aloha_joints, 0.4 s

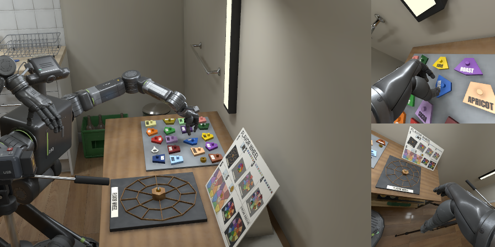R joints 165 64 -81 114 119 -115 58, 267 -273 394, -1 1 -100, 100 0 -1, 96, tips 15 -12 123, 21 106 124, 4 106 125, -13 107 122, -28 104 102. L joints 115 52 -108 84 64 -92 101, 587 428 72, 0 0 -100, -35 -94 0, 17, tips 15 -25 124, 15 -69 126, 6 -44 74, -10 -40 66, -22 -39 60. Torso joints 185. Base. Camera 1082 -1360 997, -26 87 -43, 96 28 -1
[2.007, 0.911, -1.893, 1.472, 1.113, -1.605, 1.758, 0.17, 0.015, -0.025, 0.124, 0.015, -0.069, 0.126, 0.006, -0.044, 0.074, -0.010, -0.040, 0.066, -0.022, -0.039, 0.060, 2.879, 1.116, -1.413, 1.998, 2.071, -2.010, 1.018, 1.00, 0.015, -0.012, 0.123, 0.021, 0.106, 0.124, 0.004, 0.106, 0.125, -0.013, 0.107, 0.122, -0.028, 0.104, 0.102, 0.185, 0.000, 0.000, 0.000]

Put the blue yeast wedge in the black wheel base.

[1.981, 0.895, -1.893, 1.470, 1.106, -1.594, 1.783, 0.12, 0.015, -0.029, 0.124, 0.016, -0.064, 0.124, 0.006, -0.044, 0.074, -0.010, -0.040, 0.065, -0.021, -0.039, 0.059, 2.879, 1.116, -1.413, 1.998, 2.071, -2.010, 1.018, 1.00, 0.015, -0.012, 0.123, 0.021, 0.106, 0.124, 0.004, 0.106, 0.125, -0.013, 0.107, 0.122, -0.028, 0.104, 0.102, 0.185, 0.000, 0.000, 0.000]
